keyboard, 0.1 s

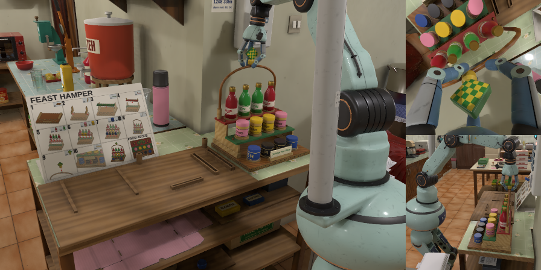R 196 288 1398, -12 99 -7, -88 -7 46, 28, tips 0 -17 147, 27 16 145, -16 9 147. Base. Camera 634, 1 40 92, 100 -3 0

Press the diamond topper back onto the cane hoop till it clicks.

> a1 i1 l1 x18 thumb 0 -3 2 middle -2 3 2
